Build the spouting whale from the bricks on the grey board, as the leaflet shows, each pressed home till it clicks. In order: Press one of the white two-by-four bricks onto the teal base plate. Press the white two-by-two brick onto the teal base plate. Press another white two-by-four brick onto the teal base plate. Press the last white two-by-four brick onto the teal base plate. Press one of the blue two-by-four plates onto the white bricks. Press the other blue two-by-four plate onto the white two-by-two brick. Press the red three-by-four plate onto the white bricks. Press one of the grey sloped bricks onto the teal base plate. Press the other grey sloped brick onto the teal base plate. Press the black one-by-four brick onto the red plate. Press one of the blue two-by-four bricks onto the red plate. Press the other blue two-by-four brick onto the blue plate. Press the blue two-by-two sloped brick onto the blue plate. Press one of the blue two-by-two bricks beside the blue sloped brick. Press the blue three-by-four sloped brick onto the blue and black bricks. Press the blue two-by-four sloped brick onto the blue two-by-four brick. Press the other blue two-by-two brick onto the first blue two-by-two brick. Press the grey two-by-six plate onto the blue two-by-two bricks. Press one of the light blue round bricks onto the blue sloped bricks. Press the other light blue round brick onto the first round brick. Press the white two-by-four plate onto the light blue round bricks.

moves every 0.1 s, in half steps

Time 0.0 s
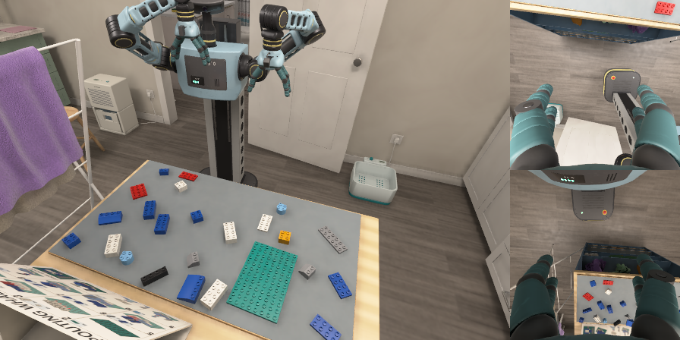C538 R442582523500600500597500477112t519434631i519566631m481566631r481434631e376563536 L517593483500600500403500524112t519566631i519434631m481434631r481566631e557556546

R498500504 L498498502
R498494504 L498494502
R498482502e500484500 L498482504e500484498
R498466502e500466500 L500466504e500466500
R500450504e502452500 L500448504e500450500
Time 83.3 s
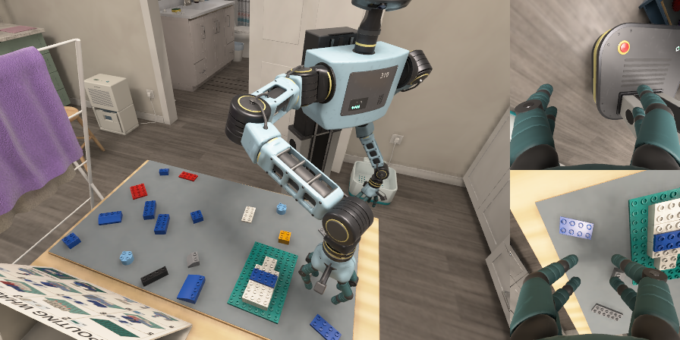C538 R546646332501600501415500553045t519469631i519530631m481530631r481470631e502574389 L650756505484598493411483457112t519566631i519434631m481434631r481566631e624636527

R525510430498536500500
R518524453498524500500
R509526475
R505522489
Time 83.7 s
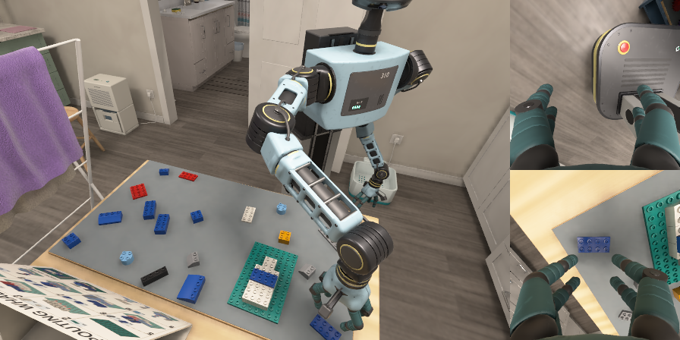C538 R550649320500600501428499569046t519469631i519531631m481530631r481469631e513576384 L650756505484598493411483457112t519566631i519434631m481434631r481566631e624636527

R502514498
hold
R500502502498500500500
hold
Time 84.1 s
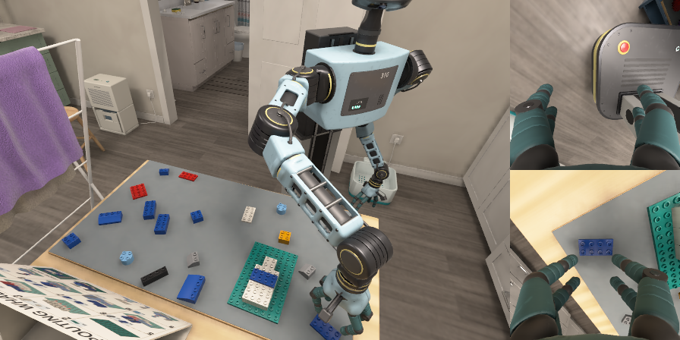C538 R550651319500600500428500570046t519469631i519531631m481530631r481469631e514577384 L650756505484598493411483457112t519566631i519434631m481434631r481566631e624636527

hold
hold
R498504502
R496512502
R496520501
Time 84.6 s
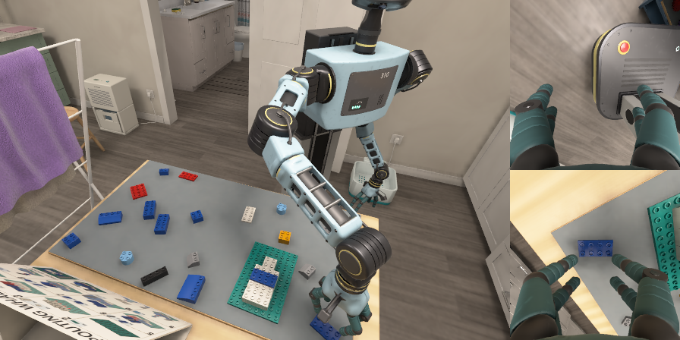C538 R550652319500600500428500570046t519469631i519531631m481530631r481469631e513577384 L650756505484598493411483457112t519566631i519434631m481434631r481566631e624636527

R496524501
R498528500
R498530502
R500528502
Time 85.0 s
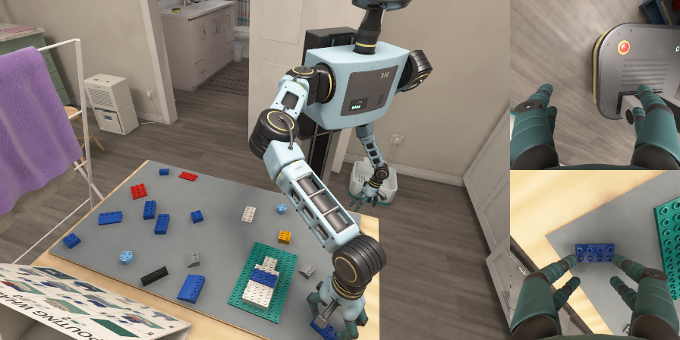C538 R549657319500600500428500570046t519469631i519531631m481530631r481469631e515579383 L650756505484598493411483457112t519566631i519434631m481434631r481566631e624636527

R500522502498500500500
R500512502
R500506502t500506500i500495500m500495500r500505500
Rt500510500
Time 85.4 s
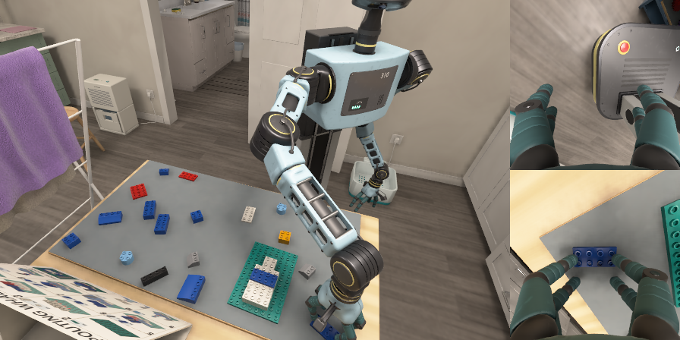C538 R549660319500600500428500570044t519470631i519530631m481530631r481470631e515581383 L650756505484598493411483457112t519566631i519434631m481434631r481566631e624636527

Rt500505500i500495500r500505500
Rt500505500i500495500m500495500r500505500
Rt500499500i500494500r500505500
Ri500498500m500496500
